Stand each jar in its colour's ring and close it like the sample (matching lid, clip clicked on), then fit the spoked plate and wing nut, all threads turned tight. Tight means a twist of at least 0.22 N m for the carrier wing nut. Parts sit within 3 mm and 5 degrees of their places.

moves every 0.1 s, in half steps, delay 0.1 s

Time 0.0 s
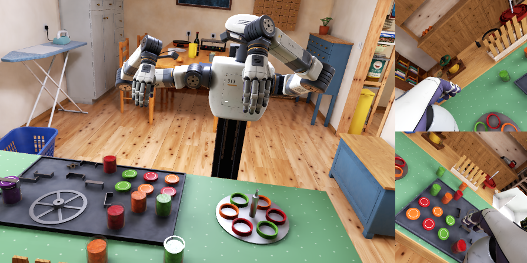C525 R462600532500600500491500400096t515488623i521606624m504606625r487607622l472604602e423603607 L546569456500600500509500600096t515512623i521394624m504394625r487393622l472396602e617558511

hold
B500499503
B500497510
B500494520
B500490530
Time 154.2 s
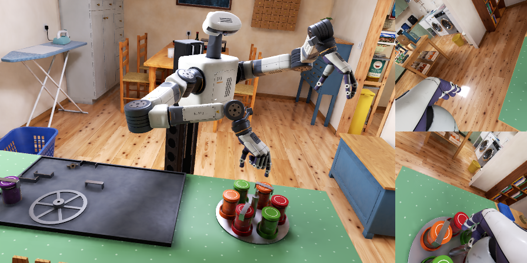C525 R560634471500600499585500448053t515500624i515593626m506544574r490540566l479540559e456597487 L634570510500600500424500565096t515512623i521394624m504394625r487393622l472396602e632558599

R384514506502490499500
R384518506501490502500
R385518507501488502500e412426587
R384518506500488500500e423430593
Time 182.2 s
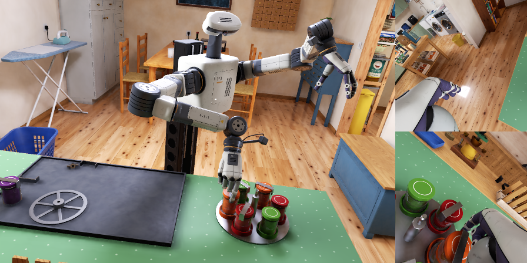C525 R546650453500600500491500400040t515509624i514583625m506545562r490543556l478542551e466584482 L634569510500600500424500565096t515512623i521394624m504394625r487393622l472396602e632558599

R500496500t502540491
R500504500
R500516500
R500520500
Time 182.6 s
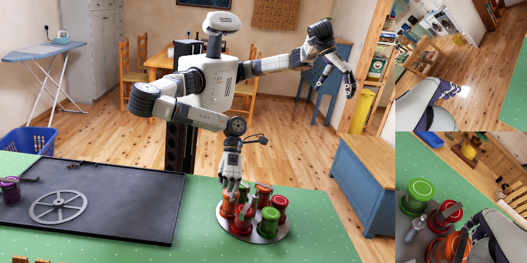C525 R546650453500600500491500400040t514509624i514583625m506545562r490543556l478542551e467584482 L634569510500600500424500565096t515512623i521394624m504394625r487393622l472396602e632558599

R500514500
R500506500t501521498i502480498
Rt500501500i500500501
Rt500498500i500502500
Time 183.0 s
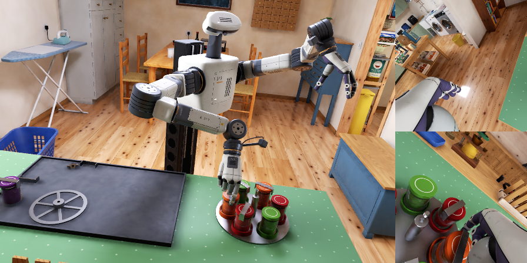C525 R546652453500600500491500400041t514508624i514583625m506545562r490543556l478542551e467584482 L634569510500600500424500565096t515512623i521394624m504394625r487393622l472396602e632558599

Rt500496500i500504500
R500502500t500491500i500509500m500499503r500499502l500499501
Rt500493500i500507500m500498507r500496504l501497503
Rt501498500i501503500m500498507r500499505l500499504
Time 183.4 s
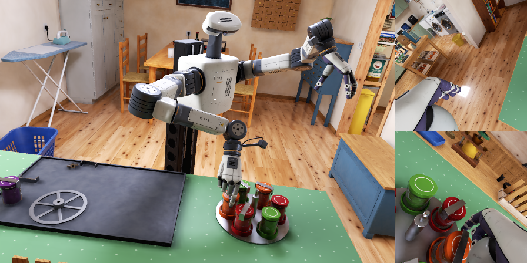C525 R546653453500600500491500400052t514500624i514591626m506545564r490542557l478541551e467584482 L634570510500600500424500565096t515512623i521394624m504394625r487393622l472396602e632558599

Rt501502500m500499507r500499503l500499503
Rm500500505r500501504l501499505
Rt500502500
Rt500501500r500501503l501500504e494516501
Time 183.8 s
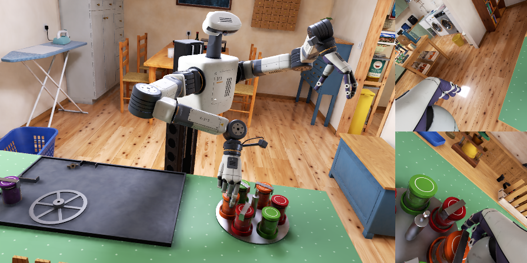C525 R546653453500600500491500400052t515501624i515592625m506543573r490541562l479539557e467584482 L634569510500600500424500565096t515512623i521394624m504394625r487393622l472396602e632558599

Rm500500501r500500502l500500502e494528501
Re492534501 Le499502498
Rr500499501e493534503 Le500498500
Rr500499501e493532503
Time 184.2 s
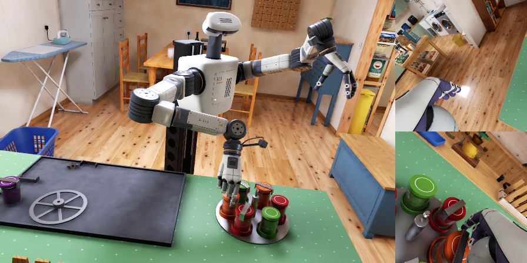C525 R546653453500600500491500400051t515502624i515592625m506543574r490541565l479539559e466589482 L634569510500600500424500565096t515512623i521394624m504394625r487393622l472396602e631558599

Re495532504
Re497532503
Re495530504
Re495532504
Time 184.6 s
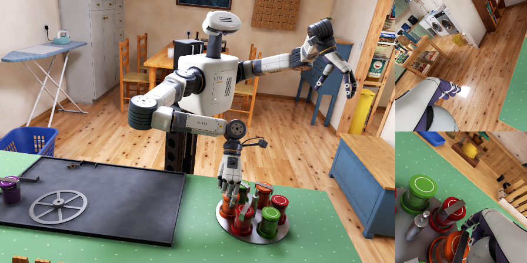C525 R546653454500600500491500400051t515502624i515592625m506543574r490540566l479539560e465597483 L634570510500600500424500565096t515512623i521394624m504394625r487393622l472396602e632558599

Re500532504
R500500500e496536506
Re501536506
Re499536507
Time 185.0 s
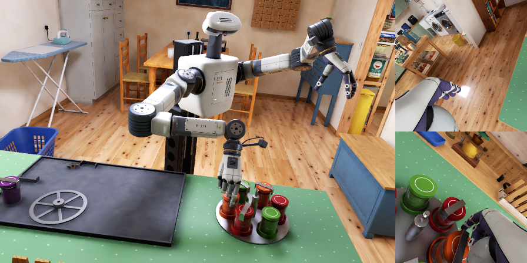C525 R546653453500600500491500400051t515502624i515592625m506543574r490540566l479539560e465604484 L634569510500600500424500565096t515512623i521394624m504394625r487393622l472396602e631558599

Re501540508
Re502544510
Re505546511
Re508552514
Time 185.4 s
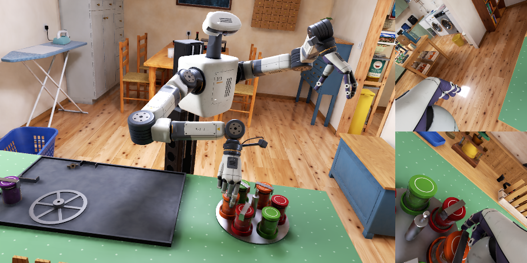C525 R546653453500600501491501400051t515502624i515592625m506543574r490540566l479539560e465613486 L634569510500600500424500565096t515512623i521394624m504394625r487393622l472396602e631558599

Re511554515
Re512554517
Re515558519
Re521564523
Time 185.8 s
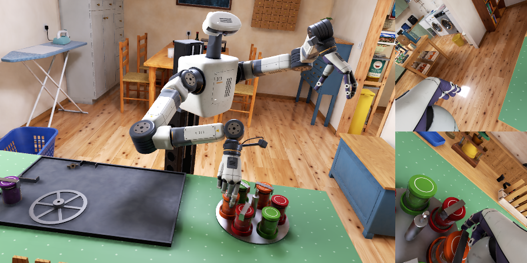C525 R546653453500600501491501400051t515502624i515592625m506543574r490540566l479539560e467621489 L634569510500600500424500565096t515512623i521394624m504394625r487393622l472396602e631558599

Re525566526
R500498500t500499500i500501500e527560527
R496478502e516526511
R488452503499498503500
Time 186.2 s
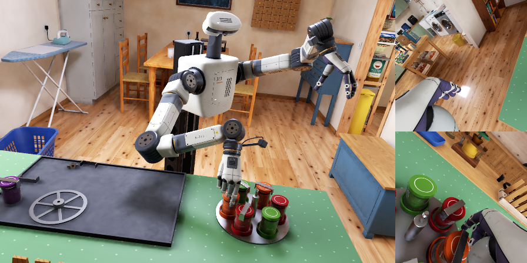C525 R546652454500600501491501400052t515501624i515592625m506543574r490540566l479539560e472634494 L634569510500600500424500565096t515512623i521394624m504394625r487393622l472396602e631558599

R464436507498488505500e469456485
R437436517500480511500e431438492
R421458520501476513500e408432506
R419480521499474513500e400436521
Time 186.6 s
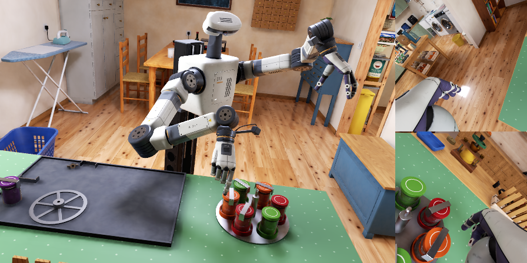C525 R537640456495600500501500400052t515501624i515593625m506543574r490540566l479539560e466627492 L634569510500600500424500565096t515512623i521394624m504394625r487393622l472396602e632558599

R424494521499474513500e408456534
R430498520499476512500e421478544
R434500519499478512500
R432502519499478512500
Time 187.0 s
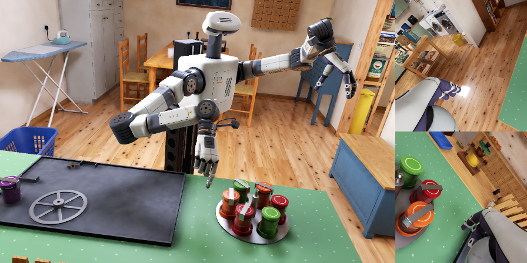C525 R521639459486599497519499402052t515501624i515593625m506543574r490540566l479539560e447618498 L634569510500600500424500565096t515512623i521394624m504394625r487393622l472396602e632558599

R418504523497476512500
R404504530496472515500
R393502535494468516500
R391502540492466517500
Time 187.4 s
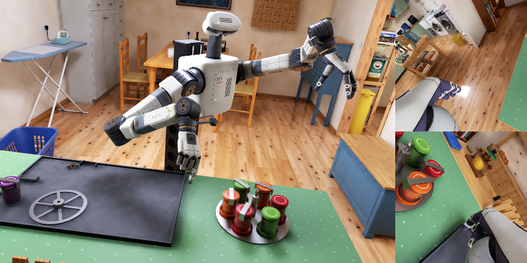C525 R501640465478597490540500408052t515501624i515593625m506543574r490540566l479539560e435633521 L634569510500600500424500565096t515512623i521394624m504394625r487393622l472396602e632558599

R392502544490468517500
R395504545490468517500
R396504546492468517500
R398504550491468515500
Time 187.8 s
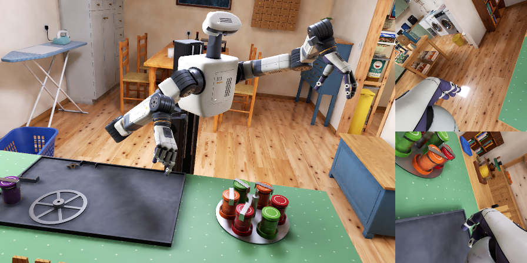C525 R481640473472594479558499418052t515501624i515593625m506543574r490540566l479539560e430641542 L634569510500600500424500565096t515512623i521394624m504394625r487393622l472396602e632558599

R397502555489466514500e510520645
R401504557489468514500e521514640
R402504561488468512500e526504631
R403504563488468512500e530496620
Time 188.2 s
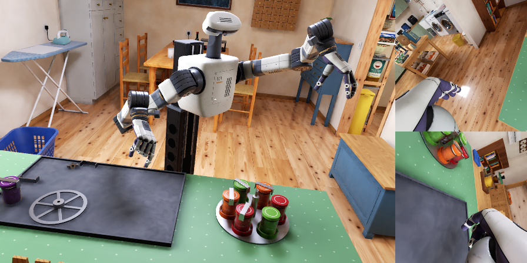C525 R458641485470588463577499436052t515501624i515593625m506543574r490540566l479539560e432644578 L634569510500600500424500565096t515512623i521394624m504394625r487393622l472396602e632558599

R402504566487470510500e541504598
R405504567487470510500e550518568
R408506569486470508500e544516550
R409506571488470508500e539518529
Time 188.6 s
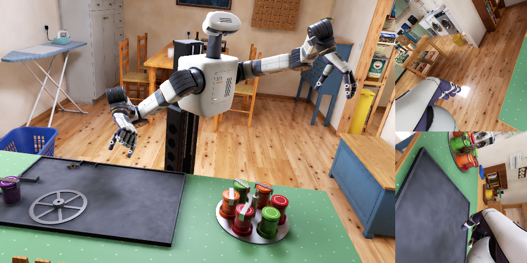C525 R440641496473583450587499451052t515501624i515593625m506543574r490540566l479539560e439646592 L634569510500600500424500565096t515512623i521394624m504394625r487393622l472396602e632558599

R407506572488470508500e525512517
R408506569487470506500e508498514
R410516569487470506500
R412528568487470506500e492478521
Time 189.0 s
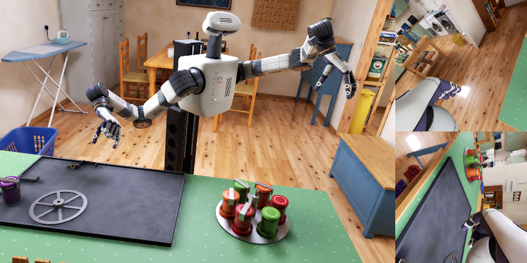C525 R421642511482576438596499471052t515501624i515593625m506543574r490540566l479539560e445648598 L634569510500600500424500565096t515512623i521394624m504394625r487393622l472396602e632558599

R428552554491476504500e497486519
R446576542493482503500
R470580522496490502500
R486570508
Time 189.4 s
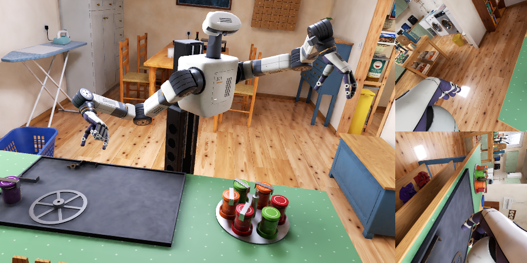C525 R408653521491571430599499486052t515501624i515593625m506543574r490540566l479539560e445646602 L634569510500600500424500565096t515512623i521394624m504394625r487393622l472396602e632558599

R496544502501498502500
hold
hold
R500500500
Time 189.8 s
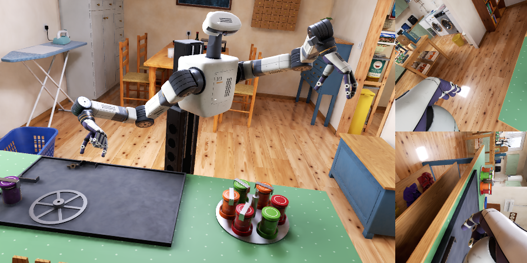C525 R407661521491570429599500487052t515501624i515593625m506543574r490540566l479539560e447648601 L634569510500600500424500565096t515512623i521394624m504394625r487393622l472396602e632558599

hold
R499506494
R494520476
R493534464502500499500
R493538459
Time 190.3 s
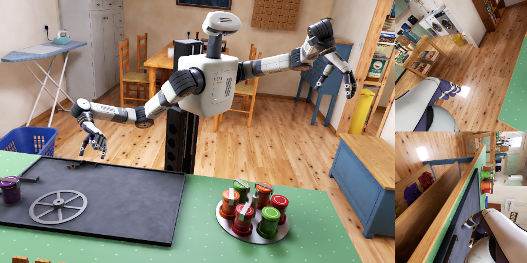C525 R406664517491571430599500487052t515501624i515593625m506543574r490540566l479539560e446649598 L634569510500600500424500565096t515512623i521394624m504394625r487393622l472396602e632558599

R495530469
R499516483
hold
hold
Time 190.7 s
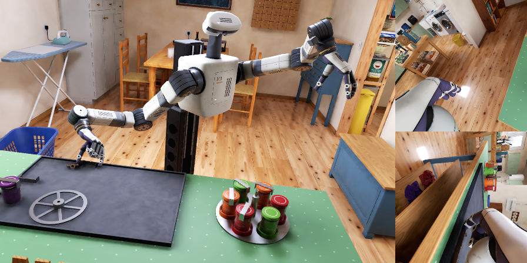C525 R406668513491571430599500487052t514500624i515593625m506543574r490540566l479539560e446650595 L634569510500600500424500565096t515512623i521394624m504394625r487393622l472396602e632558599

Rt501510500i500491500
Rt501513500i500488500
Rt501513500i500488500
Rt502504500i501497500
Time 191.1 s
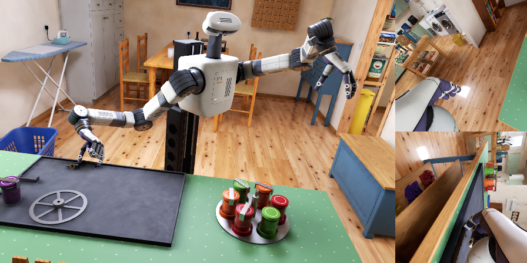C525 R406668513491571430599500487042t514507624i514585625m506543574r490540566l479539560e446650595 L634569510500600500424500565096t515512623i521394624m504394625r487393622l472396602e632558599

Rt502514500i502487500m500500498r500500498l500501498
Rt503525497i503476497m500500497r500500497l501500497
Rt503529496i503471496m500500497r500500497l501501497
Rt503530495i503470495m500500497r500500497l501501497
